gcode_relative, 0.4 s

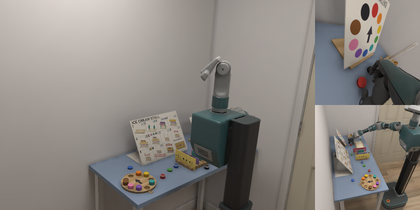R 545 -564 28, 0 -2 -100, 45 -89 1, 26, tips 16 18 107, 16 75 108, 6 44 74, -10 40 66, -21 39 60. Base. Camera -730 1030 910, 73 -62 -28, -64 -77 4

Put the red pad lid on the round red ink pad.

G91 G1 X4.9 Y-0.6 Z-24.0 A0.0 B0.0 C0.0 S26.3
